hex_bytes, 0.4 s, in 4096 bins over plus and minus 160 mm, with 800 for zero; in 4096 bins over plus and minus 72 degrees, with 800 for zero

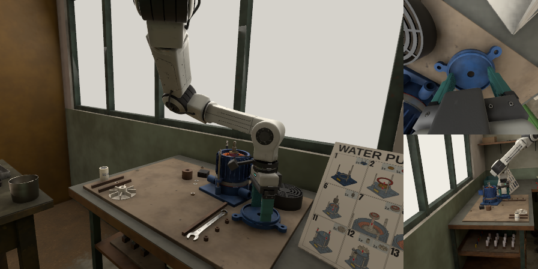R 183 336 598, 0 100 0, 5 0 -100, 76. Base. Camera 378, 1 20 98, 100 -4 0

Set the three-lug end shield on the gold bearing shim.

7F07AD4688017FF7B729E800800800
